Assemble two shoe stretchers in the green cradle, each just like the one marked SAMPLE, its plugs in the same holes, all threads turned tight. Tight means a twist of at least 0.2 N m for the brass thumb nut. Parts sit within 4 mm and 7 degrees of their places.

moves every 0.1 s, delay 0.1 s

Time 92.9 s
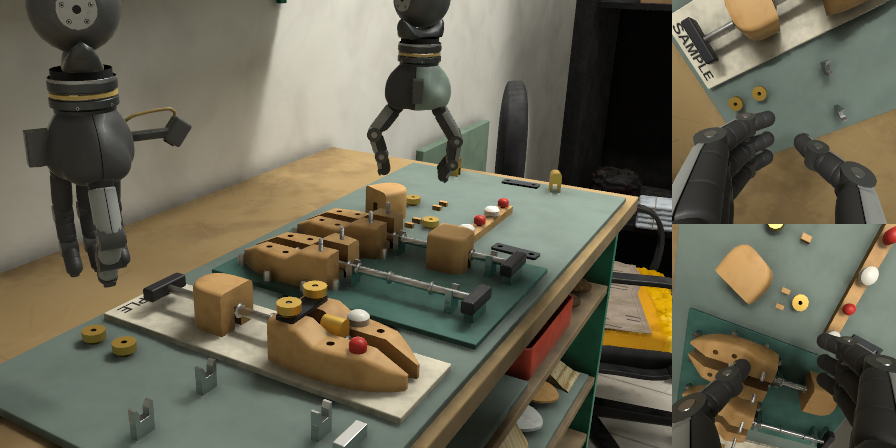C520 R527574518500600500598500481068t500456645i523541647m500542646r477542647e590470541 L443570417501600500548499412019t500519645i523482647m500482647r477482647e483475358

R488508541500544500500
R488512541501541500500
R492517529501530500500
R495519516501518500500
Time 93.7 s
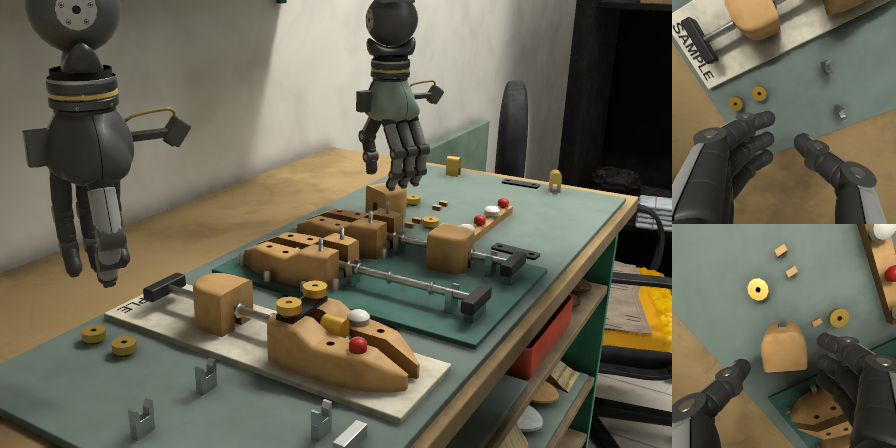C520 R520583540501600500552499414068t500456645i523541647m500542646r477542647e588480541 L443570417501600500548499412019t500519645i523482647m500482647r477482647e483475358

hold
hold
R501507499
R501516499
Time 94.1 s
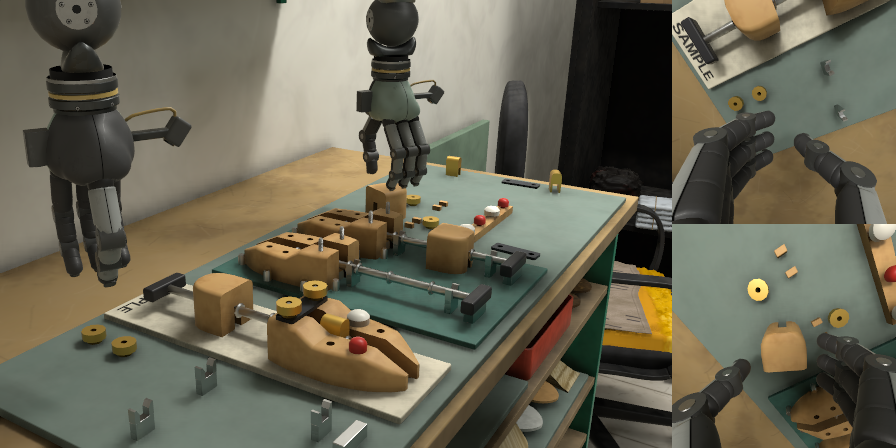C520 R520583540500600500552500415068t500456645i523541647m500542646r477542647e588480541 L443570417501600500548499412019t500519645i523482647m500482647r477482647e483475358

R501518499
R500515500
R501509500
hold
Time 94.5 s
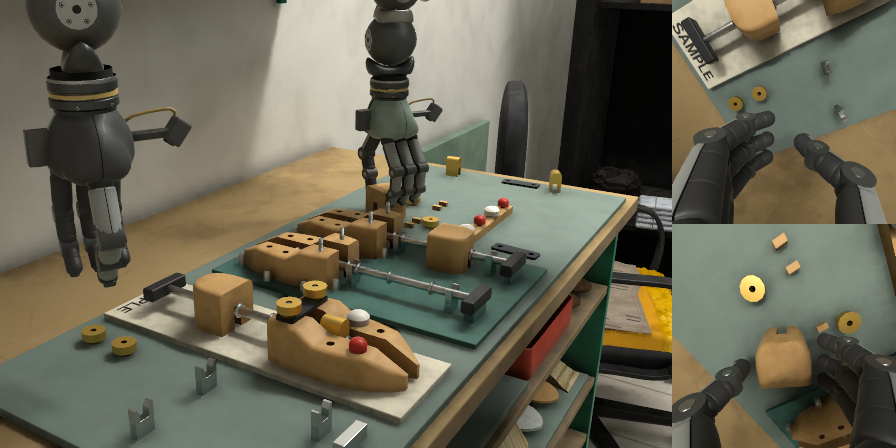C520 R520591540501600500552499415068t500456645i523541647m500542646r477542647e586484541 L443570417501600500548499412019t500519645i523482647m500482647r477482647e483475358

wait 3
Rt500502500i500498500m500498500r500498500
Rt500505500i500495500m500495500r500495500
hold
Rt500505500i500495500m500495500r500495500
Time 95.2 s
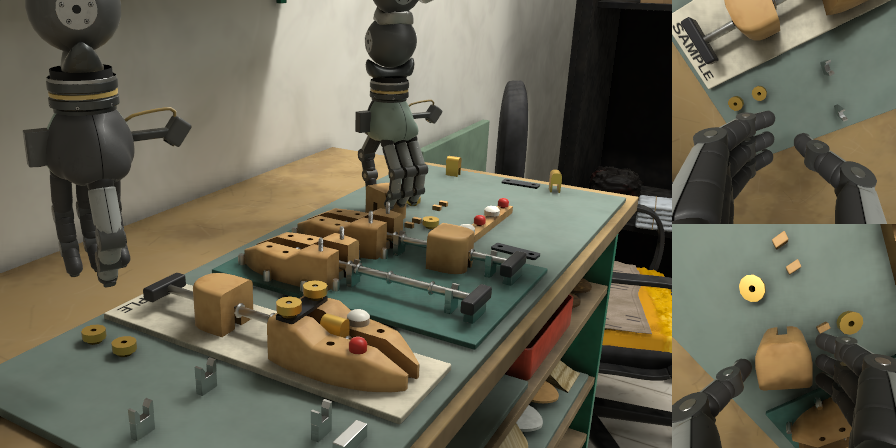C520 R520591540501600500552500415064t500458645i523539647m500539646r477539647e586485541 L443570417501600500548499412019t500519645i523482647m500482647r477482647e483475358

Rt500505500i500495500m500495500r500495500
Rt500505500i500495500m500495500r500495500
Rt500505500i500495500m500495500r500495500
Rt500505500i500495500m500499500r500495500
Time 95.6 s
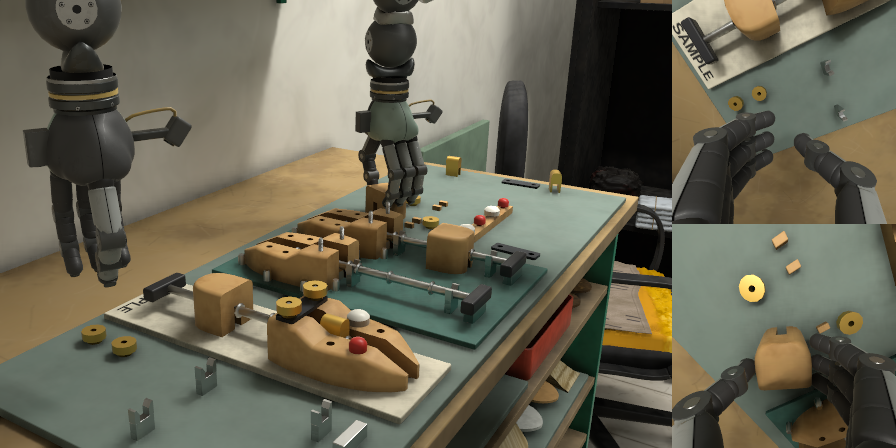C520 R520591540501600500552500415054t500463645i523534647m500535647r477534647e586485541 L443570417501600500548499412019t500519645i523482647m500482647r477482647e483475358

Rt500499500i500495500r500501500
Rt500499500i500495500m500501500r500501500
Ri500495500
Rt500503500i500499500m500499500r500498500
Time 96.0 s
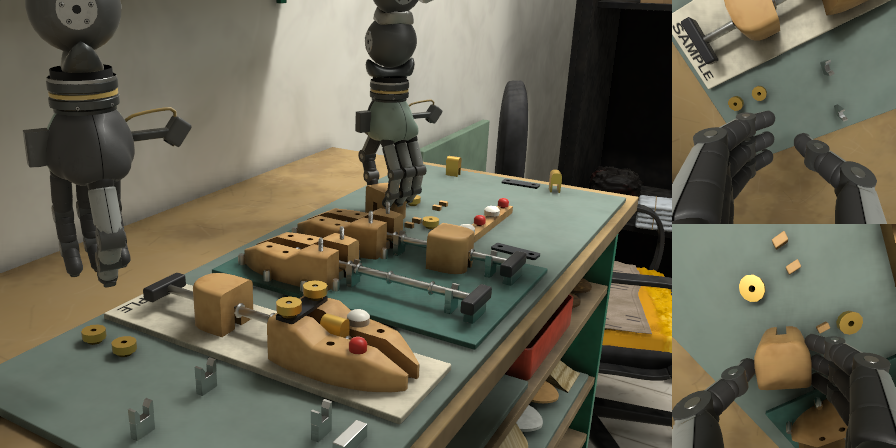C520 R520591540501600500552500415055t500462645i523529647m500535647r477534647e586485541 L443570417501600500548499412019t500519645i523482647m500482647r477482647e483475358

Rt500507499i500499499m500497499r500496499
Rt500511498i500497499m500495499r500494499
R502498499t500511498i500496499m500495499
R502488498500502500500t500511498i500495499
R501475495500505500500i500494499m500494499r500494499
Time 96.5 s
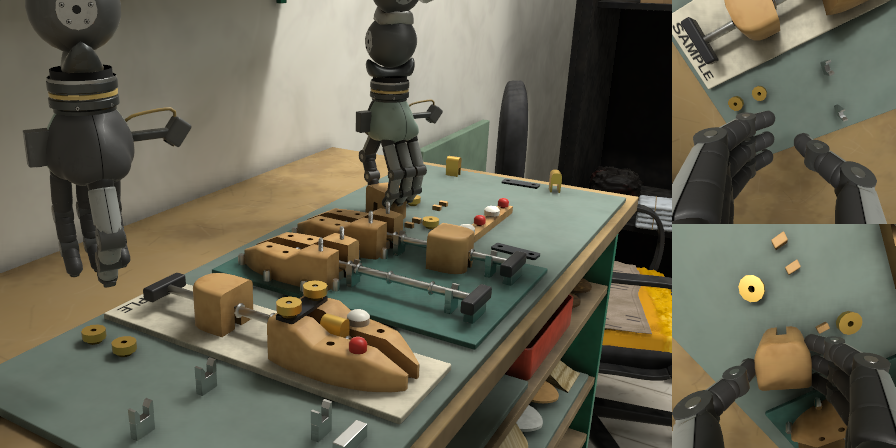C520 R520590540501600500552499414052t500464645i523529647m500534646r477533646e586485541 L443570417501600500548499412019t500519645i523482647m500482647r477482647e483475358

R501463486500509500500
R502459474500513500500e501479498
R502464461501517500500e497480495
R502473451500520500500e490481490
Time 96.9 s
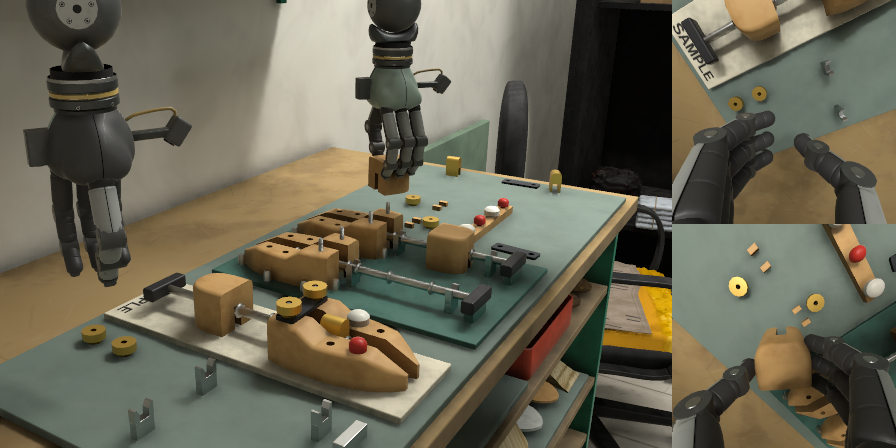C520 R520575532500600500538500407052t500464645i523529646m500534646r477533646e588477541 L443570417501600500548499412019t500519645i523482647m500482647r477482647e483475358

R502484445500522499500e484488487
R501491443500523500500e481488484
R502497442499523500500e479493483
R503499442499524500500e476492479
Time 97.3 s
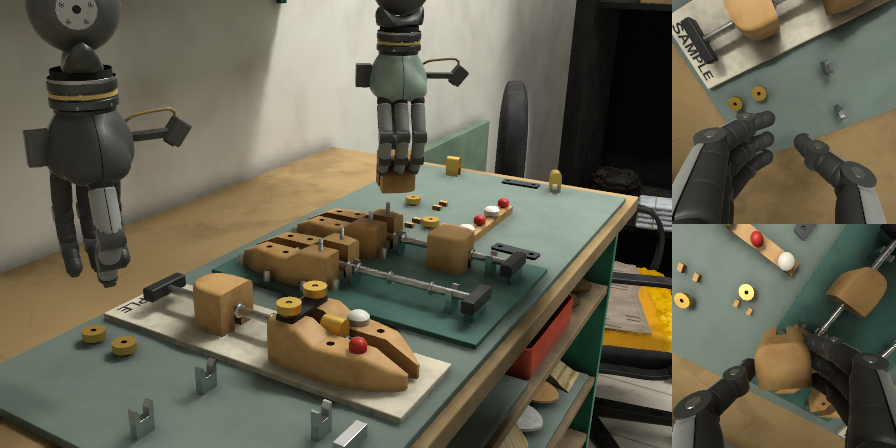C520 R520569508500600501506501400052t500464645i523529646m500534646r477533646e583471537 L443571417501600500548499412019t500519645i523482647m500482647r477482647e483475358

R503500443500524500500e474496477
R502500443500523500500e474503477
R502502442499522500500e473507475
R502505442499521500500e473500470
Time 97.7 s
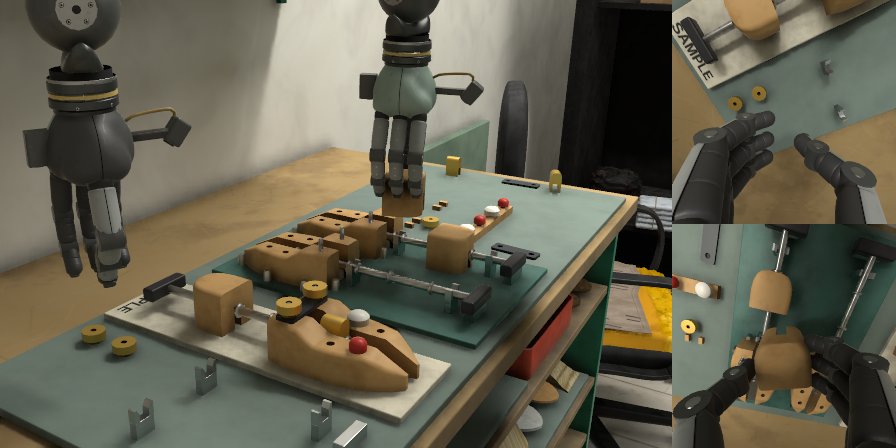C520 R520570483500600501471501404052t500464645i523529646m500534646r477533646e573469528 L443571417501600500548499412019t500519645i523482647m500482647r477482647e483475359

R502511448499517500500e474503469
R503517454500514500500
R502520469499510501500
R502521485499506501500
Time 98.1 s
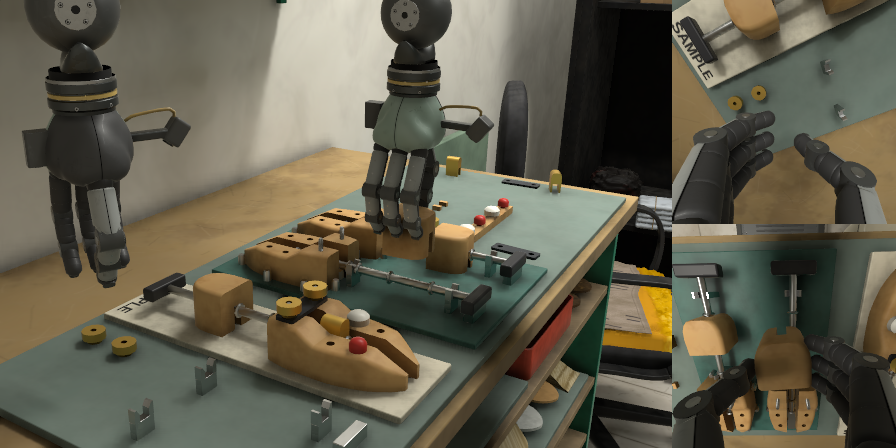C520 R520576461501600501449501414052t500464645i523529646m500534646r477533646e562471515 L443570416501600500548499412019t500519645i523482647m500482647r477482647e483475359

R502513497500503500500
R502504500500501500500
hold
hold
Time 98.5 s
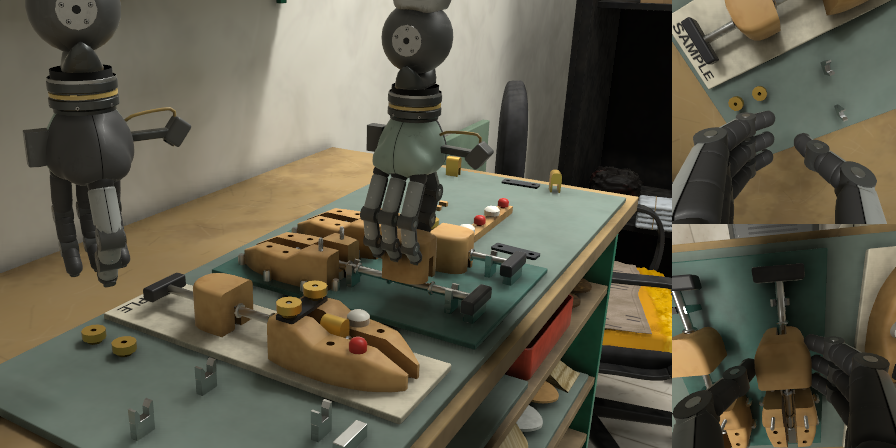C520 R520581460501600501446501416052t500464645i523529646m500534646r477533646e559476512 L443570417501600500548499412019t500519645i523482647m500482647r477482647e483475359

hold
hold
R501499501
R500499501
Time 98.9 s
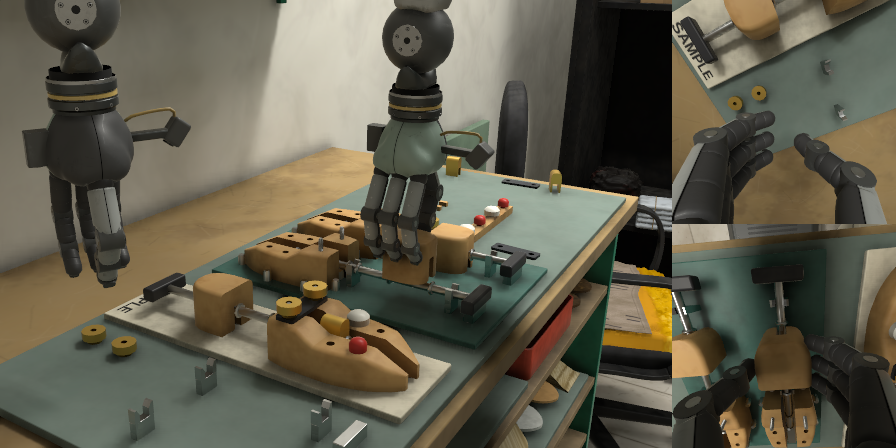C520 R520580459500600501446501416052t500464645i523529646m500534646r477533646e559476512 L443570416501600500548499412019t500519645i523482647m500482647r477482647e483475359

R500501501499500500500
R501503500
R502504500
R502505500
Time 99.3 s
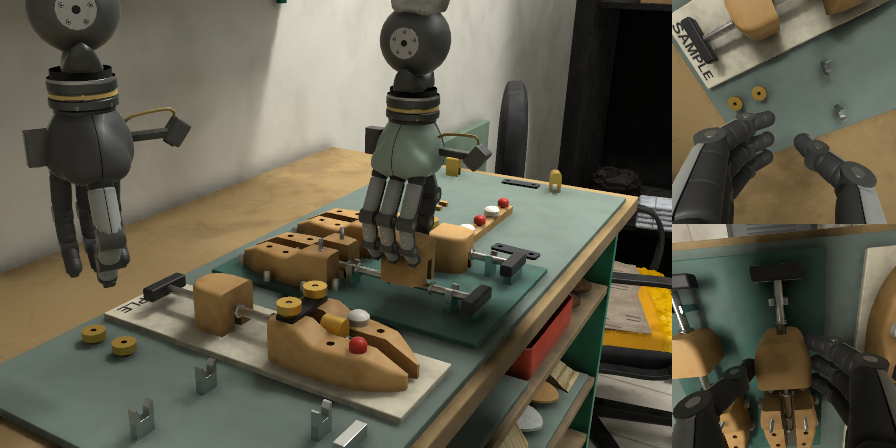C520 R520582460501600500446500416052t500464645i523529646m500534646r477533646e559477513 L443570417501600500548499412019t500519645i523482647m500482647r477482647e483475359

R502505501
R502505501
R501505500500500501500
R501505500
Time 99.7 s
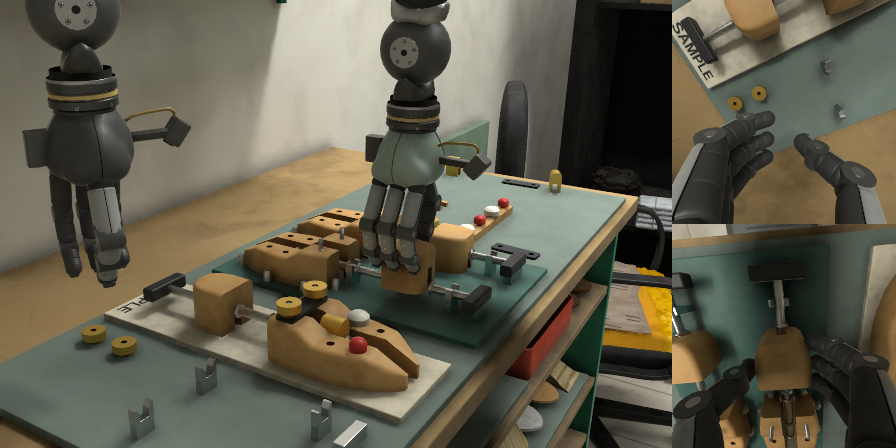C520 R520584460501600500446500416052t500464645i523529646m500534646r477533646e559479513 L443570417501600500548499412019t500519645i523482647m500482647r477482647e483475359

R501504500
R502504500
R502504500
R502505500
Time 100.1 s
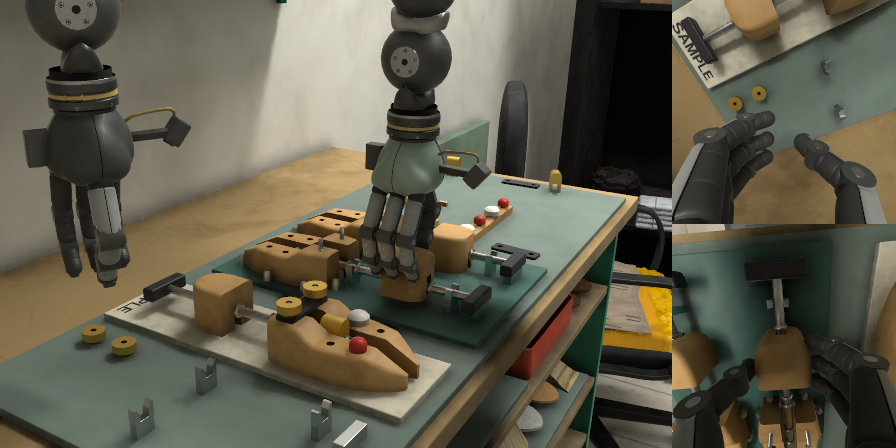C520 R520586460500600500446500416052t500464645i523529646m500534646r477533646e559480512 L443570417501600500548499412019t500519645i523482647m500482647r477482647e483475359

R501505500
R501504500
R501502500
hold
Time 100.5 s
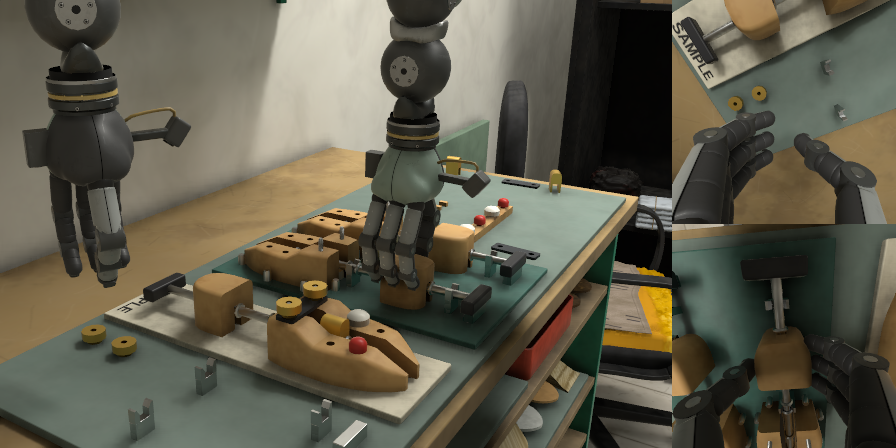C520 R520589460500600500446500416052t500464645i523529646m500534646r477533646e558482512 L443570417501600500548499412019t500519645i523482647m500482647r477482647e483475359

hold
Rt500505500i500497500m500498500r500497500
R502499500t500500499i500499500m500500501r500499500
R502498500t500499500i500501500m500501500r500501500
R502495501r500501500
R502484502t500499500i500502500m500501500r500502500e502488501
R504472504500499500500m500502500e505478503
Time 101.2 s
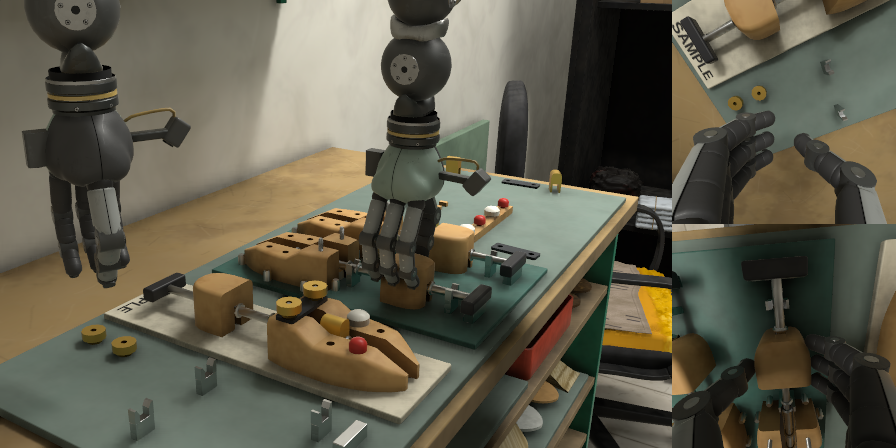C520 R520587460500600500446500416055t500462645i523530647m500535646r477534647e558482512 L443571417501600500548499412019t500519645i523482647m500482647r477482647e483475359

R509460511500497500500t500496500i500505500m500505500r500505500e512473511
R515453520500496500500i500509500r500505500e521470521
R524459533500496500500i500509500e530472529
R530472543500496499500
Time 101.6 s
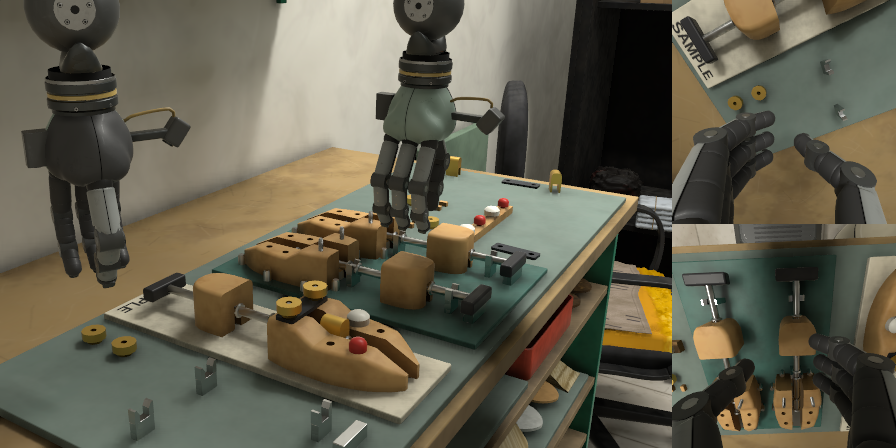C520 R524570466499600500450500414061t500460645i523535647m500539646r477538647e564470518 L443570416501600500548499412019t500519645i523482647m500482647r477482647e483475359

R534484549500495499500
R535494551500495499500
R535502551501496500500
R532507547501497500500e543503528
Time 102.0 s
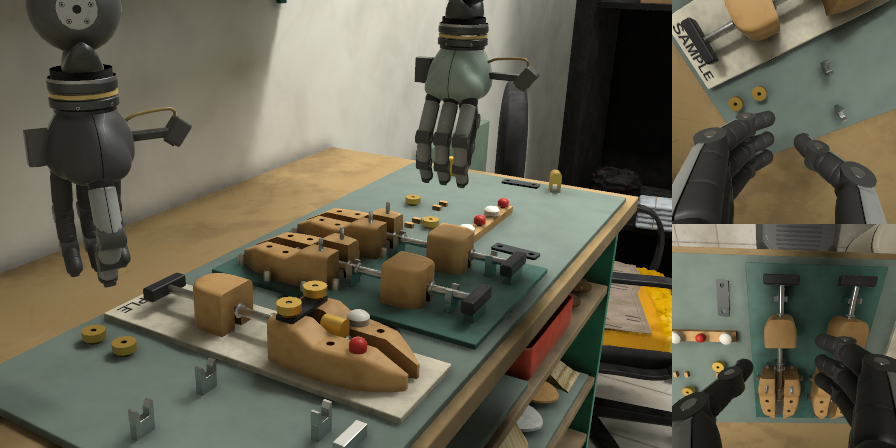C520 R539565487500600500456500410063t500459645i523540647m500539646r477539647e583464534 L443570417501600500548499412019t500519645i523482647m500482647r477482647e483475359

R525512534500498499500
R515515520500499499500
R507511509
hold
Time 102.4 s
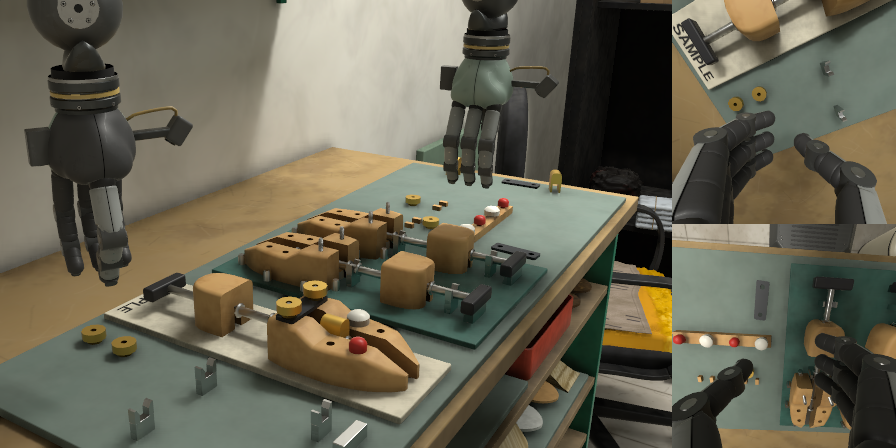C520 R548570500500600500458500409063t500459645i523540647m500539646r477539647e597467544 L443570417501600500548499412019t500519645i523482647m500482647r477482647e483475358

hold
hold
hold
hold
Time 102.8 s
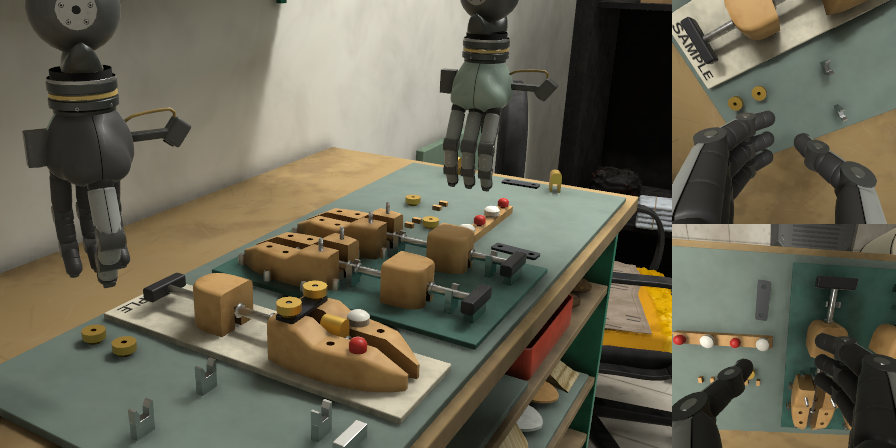C520 R548570500501600500458500409063t500459645i523540647m500539646r477539647e597468544 L443570417501600500548499412019t500519645i523482647m500482647r477482647e483475359

Rt500498501i500504501m500502501r500504501
Rt500489503i500515501m500511502r500515501
Rt500478503i500541496m500522502r500541496
Rt500473501i500551488m500529500r500552488
Rt500476498i500542486m500525498r500543486
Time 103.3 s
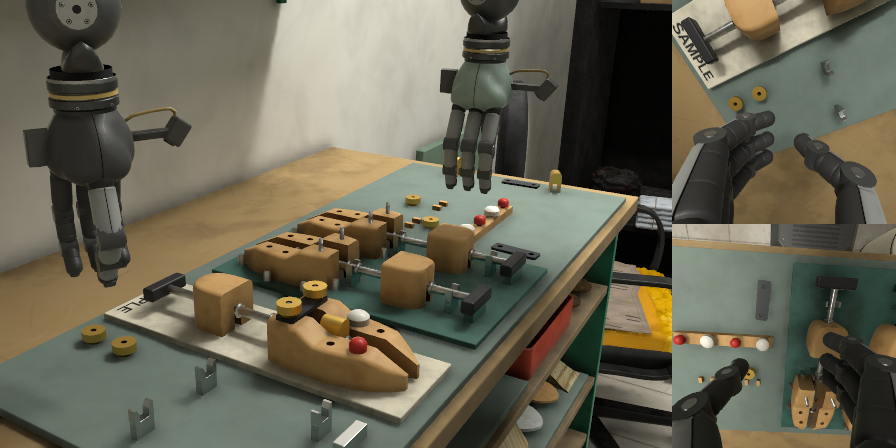C520 R548570500501600500458500409081t500450647i523554648m500549648r477554648e597468544 L443570417501600500548499412019t500519645i523482647m500482647r477482647e483475359

Rt500485498i500525487r500525487
Rt500490498i500515489r500511492
Rt500494498r500507494
Ri500505496r500505495
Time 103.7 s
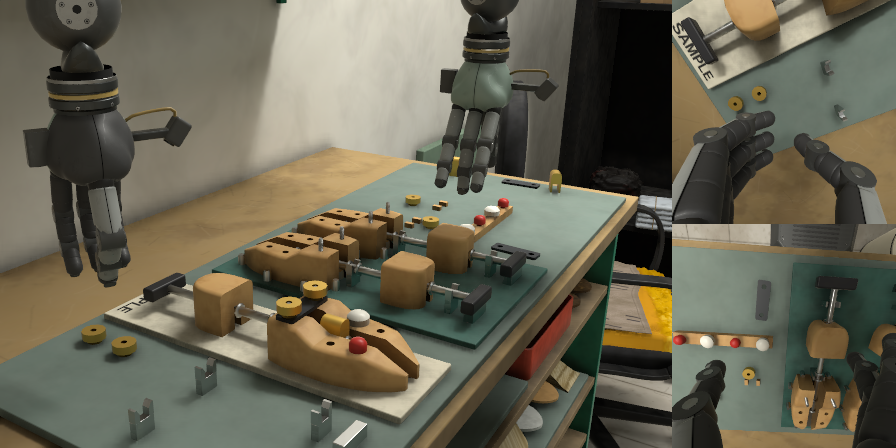C520 R548570500501600500458500409126t500428646i523598633m500573647r477598634e597468544 L443570417501600500548499412019t500519645i523482647m500482647r477482647e483475359

R505499505500499500500t500502499m500496500r500503497
R511499515t500506500m500493500
R519499527500498501500t500510500m500490500
R527500538500497501500t500511500m500490500e542502515
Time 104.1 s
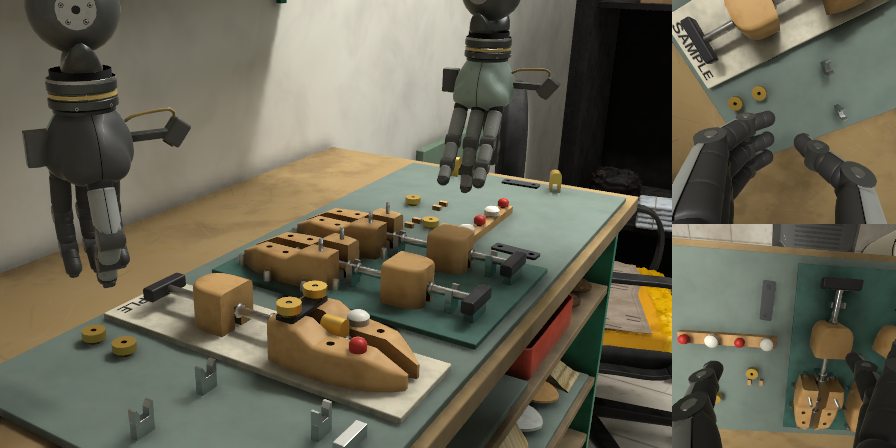C520 R549570503501600500459500409124t500428645i523602630m500570647r477599632e601468545 L443571417501600500548499412019t500519645i523482647m500482647r477482647e483475359

R532500545500497500500t500510500m500489500e548504514
R533499548500496500500t500508500m500489500e551505511
R534499549500495500500t500506500m500489500
R533499549501495500500t500506500m500489500
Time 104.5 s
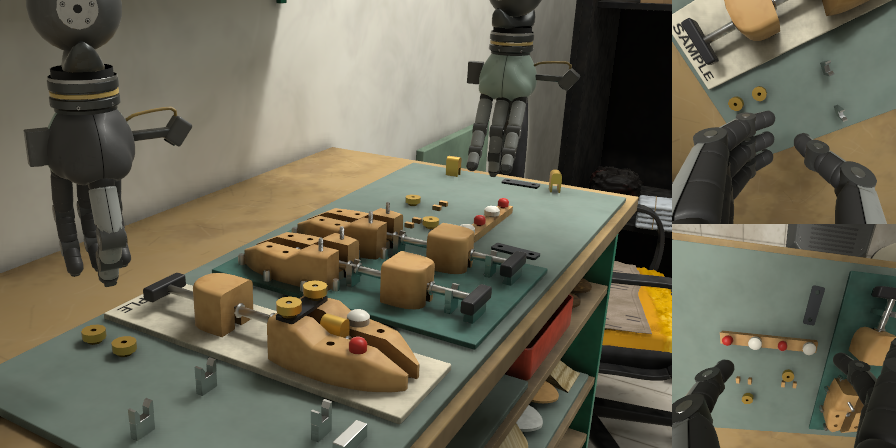C520 R562570521500600500463500407100t500439646i523602630m500557647r477599632e622470551 L443570417501600500548499412019t500519645i523482647m500482647r477482647e483475359

R533499548501495500500t500506499m500489500
R533499548500494499500t500507499m500489500
R533499547500494499500t500508499m500488500e537510497
R533500548501494500500t500509500m500488500e533510495
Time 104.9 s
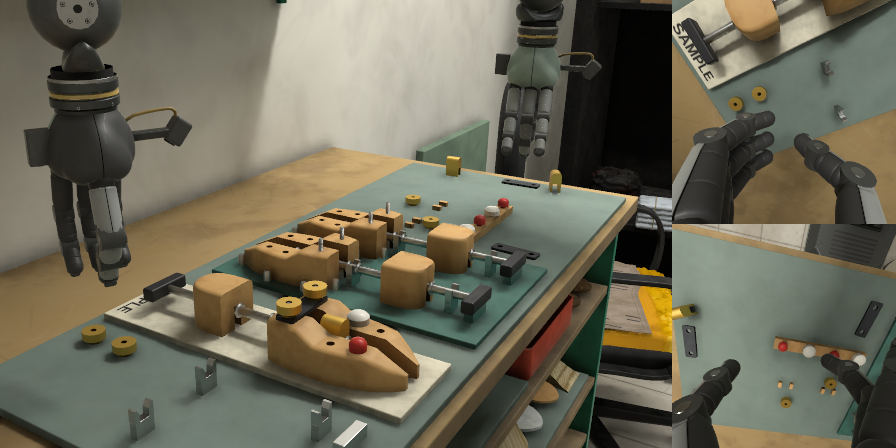C520 R576570542500600499471499404081t500446645i523602630m500544647r477599632e644475552 L443570417501600500548499412019t500519645i523482647m500482647r477482647e483475359

R532503547501495500500t500509500m500488500e528511495
R532507546501495500500t500509500m500489500e522512495
R530514543501496500500t500509500m500495500
R525524537501496500500t500509500m500495500
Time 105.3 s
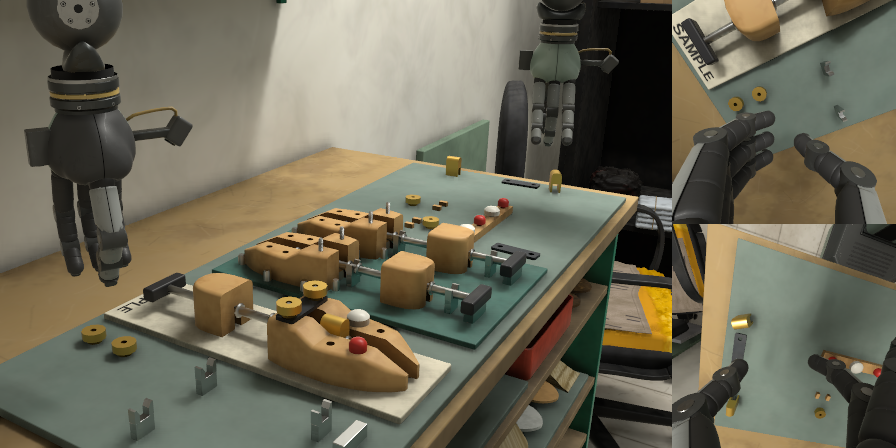C520 R590572563500600499479499402059t500455645i523602630m500531647r477599632e659481550 L443570417501600500548499412019t500519645i523482647m500482647r477482647e483475359

R518529526t500510500
R510528513501498499500t500511500
R503519504t500501500m500498500e495506503
R501508500t500503499i500499500m500493498r500502498
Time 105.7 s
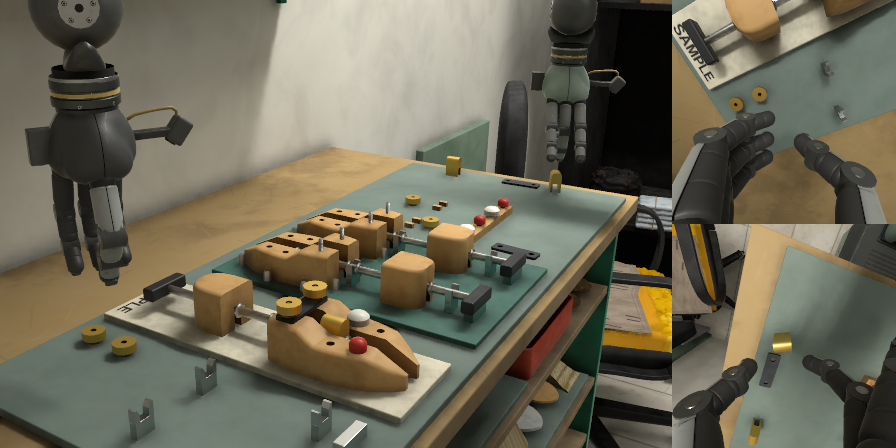C520 R598584575500600499484499401044t500465645i523602630m500526647r477599632e661484549 L443570417501600500548499412019t500519645i523482647m500482647r477482647e483475359

Rt500502500i500501499m500500499r500504497
R500498498t500505500m500501500
Rt500505500
Rt500502500
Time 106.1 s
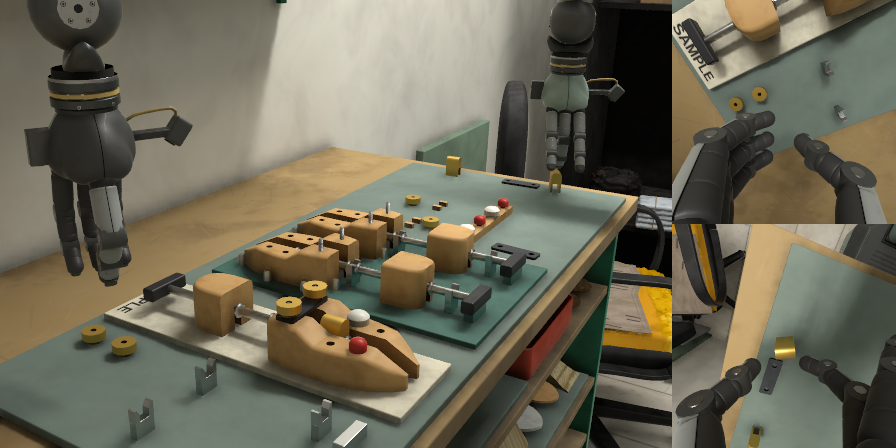C520 R599586575501600499484499401039t500468645i523600632m500524646r477601631e661486549 L443570417501600500548499412019t500519645i523482647m500482647r477482647e483475359

Rt500503499i500501499m500495499r500499500
R499498498t500501500i500502498m500501500r500500499
R499498497t500502500m500501500r500501500
Ri500503497
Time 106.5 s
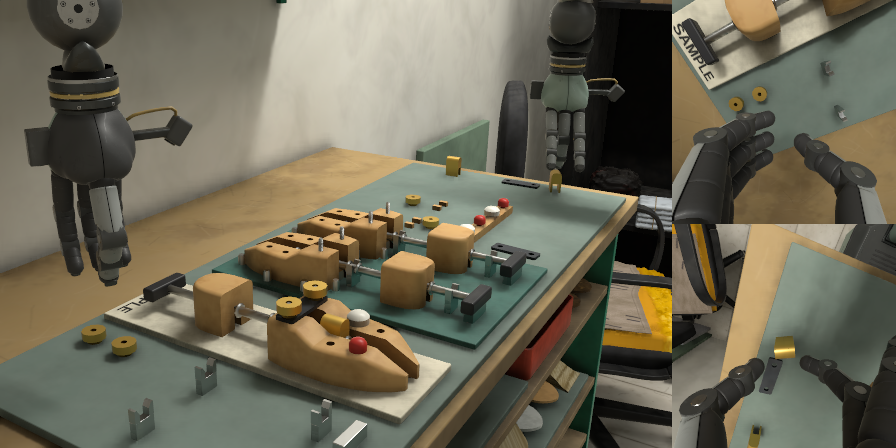C520 R598586575501600499484500401035t500471645i523600631m500523646r477601630e660486550 L443570417501600500548499412019t500519645i523482647m500482647r477482647e483475359

hold
hold
R500507499
R501514499
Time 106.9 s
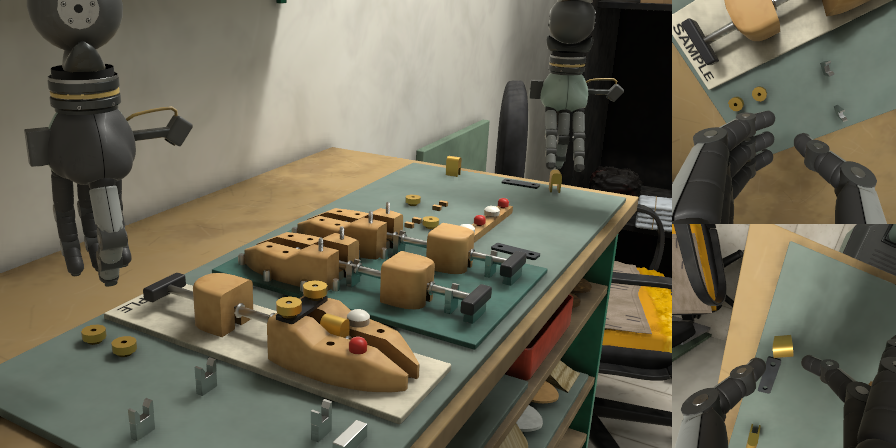C520 R598586575501600499484500401036t500472645i523600631m500526646r477603629e660486550 L443570417501600500548499412019t500519645i523482647m500482647r477482647e483475359

R501515499
R501513499
R501508498
hold
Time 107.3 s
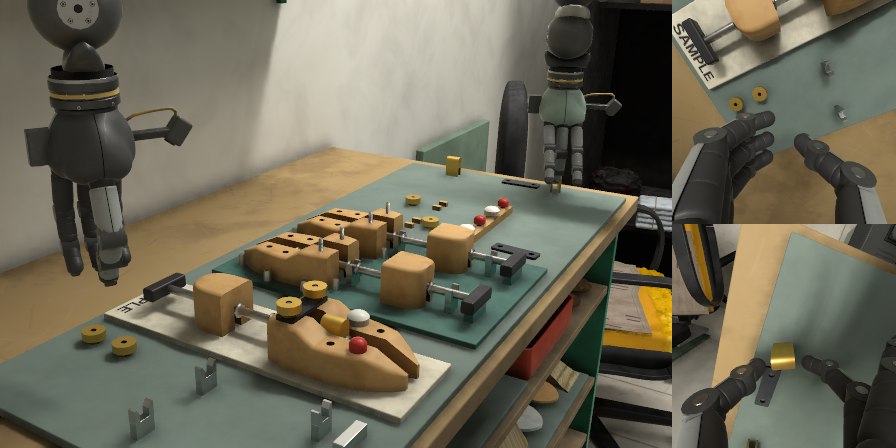C520 R598593575501600499484499401036t500472645i523600631m500526646r477603629e658487550 L443570417501600500548499412019t500519645i523482647m500482647r477482647e483475359

hold
R501498499
hold
hold
R501499499
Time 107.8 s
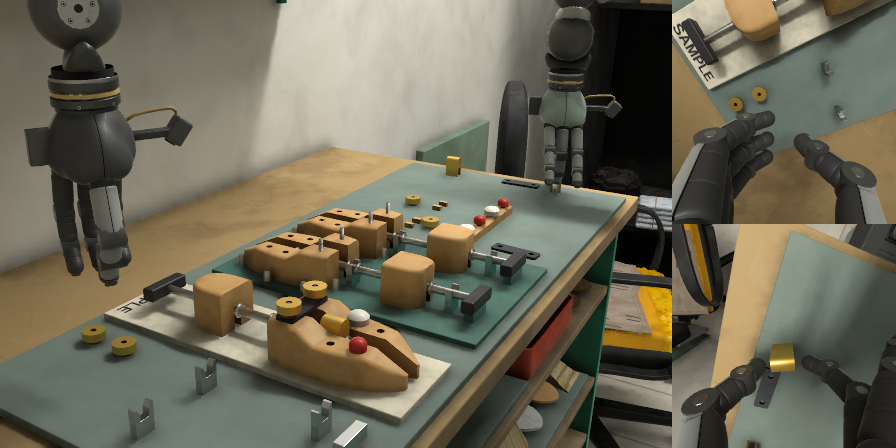C520 R598593575501600499484500401036t500472645i523600631m500526646r477603629e658487550 L443570417501600500548499412019t500519645i523482647m500482647r477482647e483475359

R502499499
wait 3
Rt500503500i500502498m500497500
Rt500505500m500495500
hold
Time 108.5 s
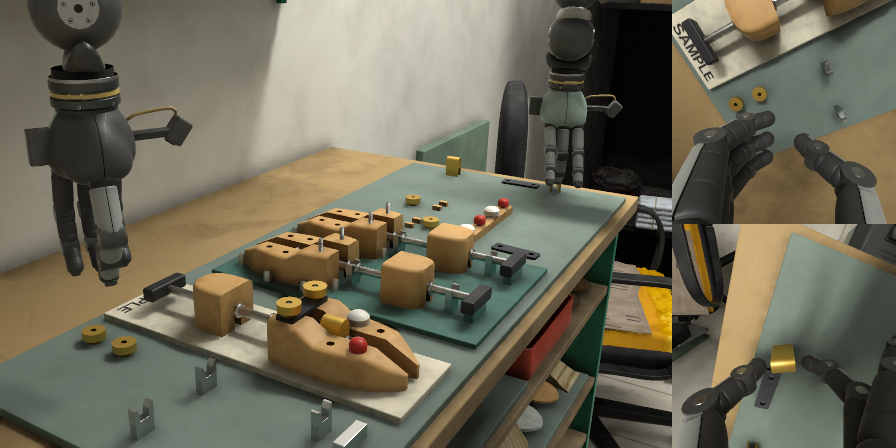C520 R599593575501600499484500401034t500473645i523600632m500525646r477603629e659487550 L443570417501600500548499412019t500519645i523482647m500482647r477482647e483475359

Rt500505500m500496500
Rt500504500i500503497m500496500
Rt500504500m500496500
Rt500504500m500496500
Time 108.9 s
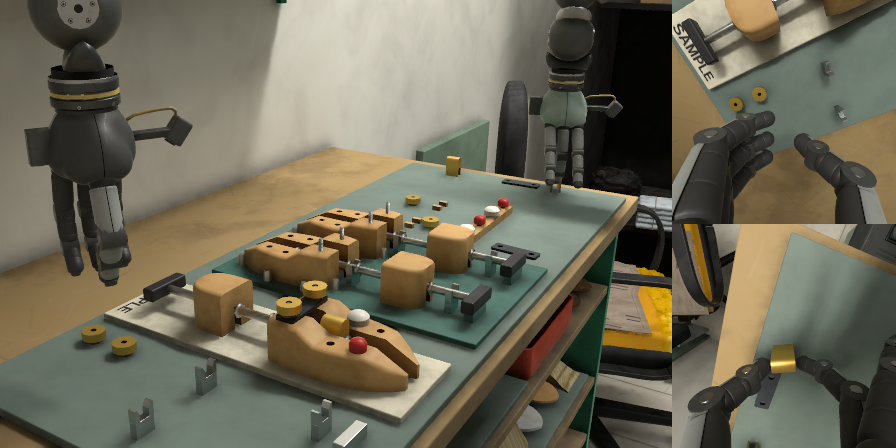C520 R599593575501600499484500401024t500478645i523599632m500520646r477603629e659487550 L443570417501600500548499412019t500519645i523482647m500482647r477482647e483475359

Rt500502500m500496500
Rt500502499m500496499
Rt500507498i500501499m500489496r500496503
Rt500512496i500498502m500483493r500494505
Rt500513495i500495504m500482492r500494505
R500492499500499501500t500513495i500494505m500481492r500494505
R498479497500497501500i500494504r500494505
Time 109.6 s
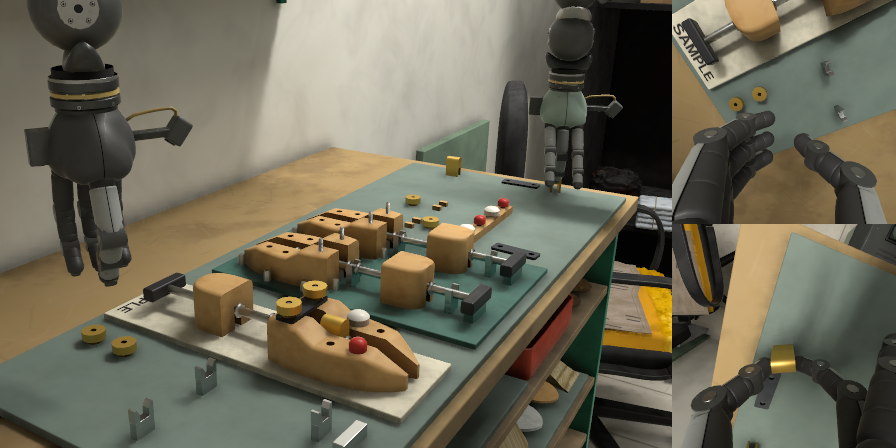C520 R599593575501600499484500401019t500480645i523597634m500517646r477598633e659487550 L443570417501600500548499412019t500519645i523482647m500482647r477482647e483475359

R492467492501495500500i500495504r500493505
R481459484501491500500r500493504
R470461476500488500500r500493504
R460471469500486499500r500493504
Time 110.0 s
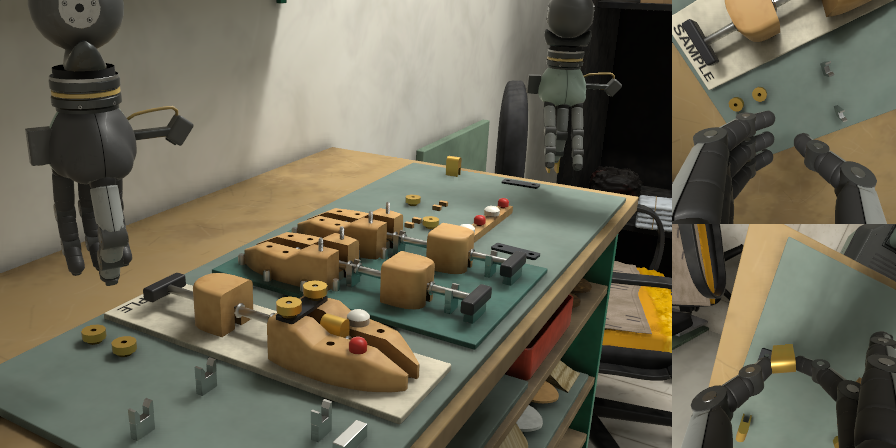C520 R594581572500600500492500400018t500481644i523589640m500517646r477591638e660485550 L444570417501600499548499412019t500519645i523482647m500482647r477482647e483475359

R455482464500485499500r500493504
R452491462500483500500
R452496461499482500500i500499501r500493503
R453498462499481500500
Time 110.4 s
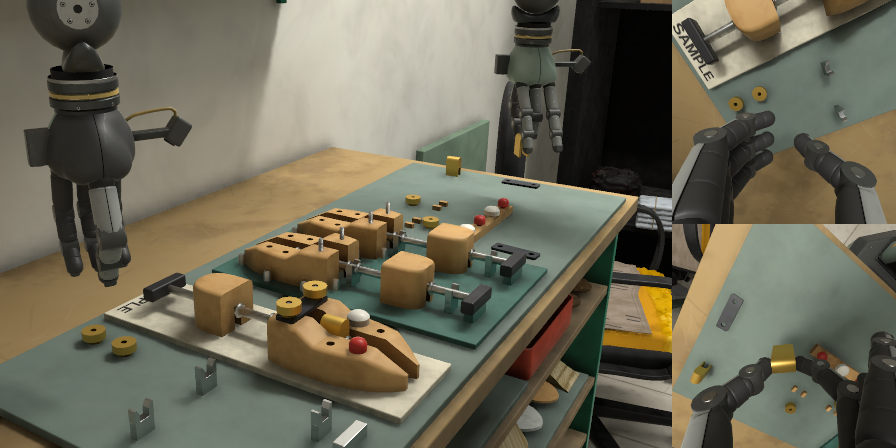C520 R575572558500600501515500401018t500481644i523589640m500517646r477583643e645479553 L443570417501600499548499412019t500519645i523482647m500482647r477482647e483475359

R452498462500480500500
R452499461500480500500
R452499461500481501500
R453499462500481501500e445492487
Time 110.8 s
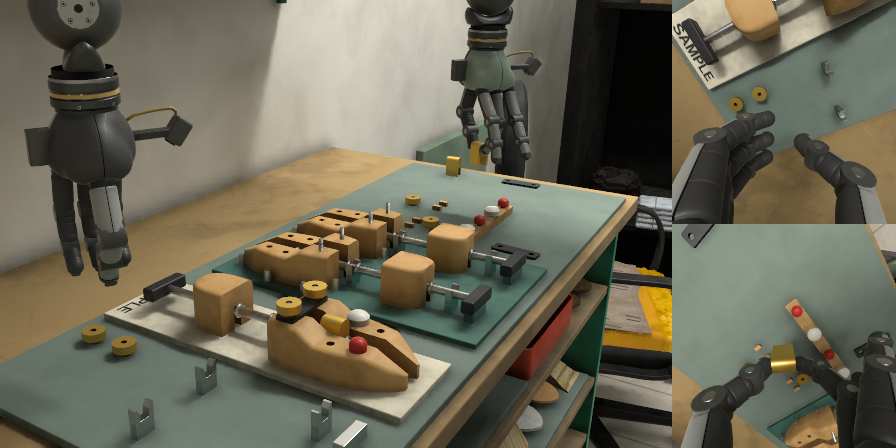C520 R554572542501600500543500410018t500481644i523587641m500517646r477578644e622476552 L443570417501600500548499412019t500519645i523482647m500482647r477482647e483475359

R453498463500481500500
R452498462500482500500
R453500462500483501500
R453500463500484501500
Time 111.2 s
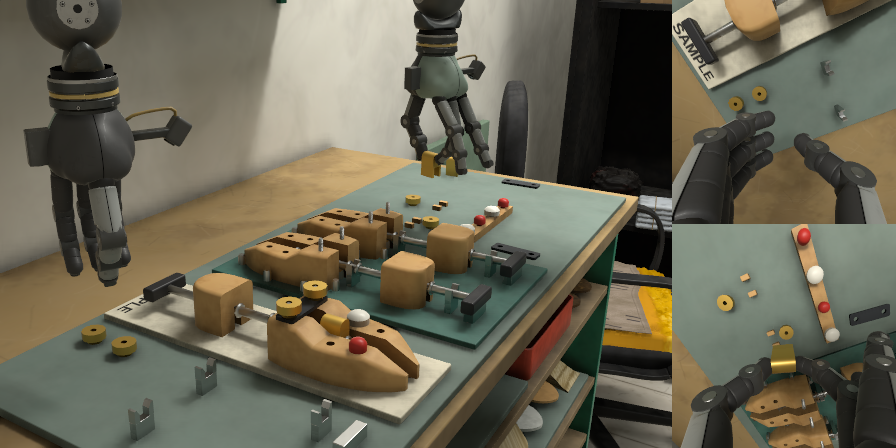C520 R533572526501600500566500425018t500481644i523587641m500517646r477578644e598473545 L443570417501600500548499412019t500519645i523482647m500482647r477482647e483475359

R455502464500486500500
R456505465500488500500e453503465
R465510471500491501500
R479515483500495501500
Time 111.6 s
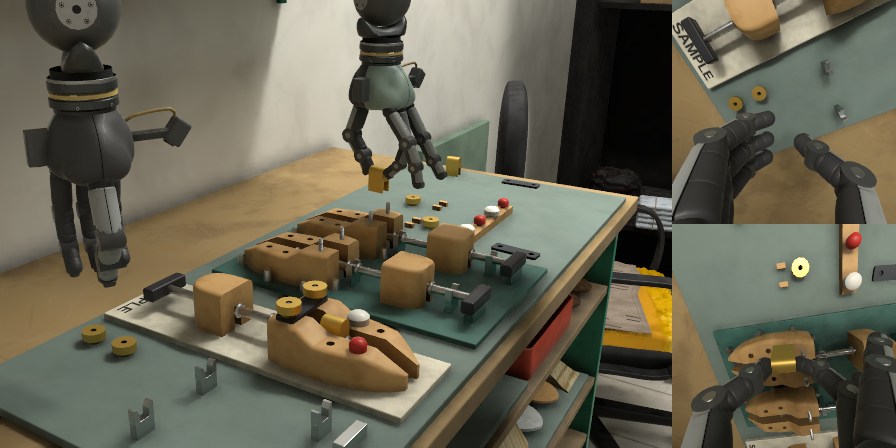C520 R512574510501600500581499441018t500481644i523587641m500517646r477578644e576474532 L443570417501600500548499412019t500519645i523482647m500482647r477482647e483475358

R491514493500498501500
R499507498
hold
R502499501
